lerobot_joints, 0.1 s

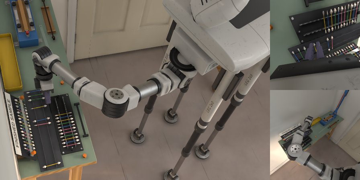R joints -6 103 99 89 86 99 120, 709 -277 853, 12 32 -94, 35 88 34, 10. Torso joints 549. Camera 1195 551 2441, -44 -34 -83, -77 62 15
{"j1.pos": -5.7, "j2.pos": 103.3, "j3.pos": 98.7, "j4.pos": 88.8, "j5.pos": 86.0, "j6.pos": 99.0, "j7.pos": 120.4, "grip.pos": 10, "t1.pos": 548.6}

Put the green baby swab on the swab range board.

{"j1.pos": 1.9, "j2.pos": 102.0, "j3.pos": 99.9, "j4.pos": 77.8, "j5.pos": 86.9, "j6.pos": 99.6, "j7.pos": 124.4, "grip.pos": 10, "t1.pos": 548.6}
